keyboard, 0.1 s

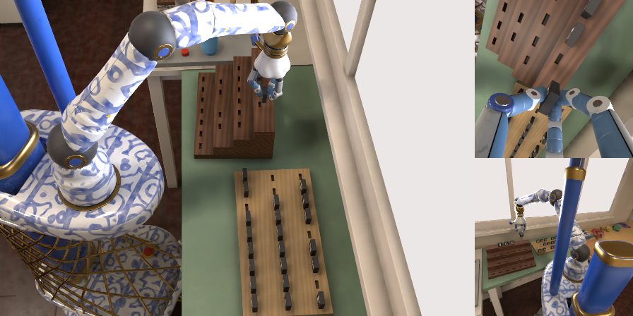R 90 1000 937, -7 100 0, 100 7 0, 7, tips 0 -17 147, 7 5 144, -7 5 145. Base. Camera 1218, 1 81 58, 100 -1 0

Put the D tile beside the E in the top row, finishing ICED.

> a2 f11 w6 x7
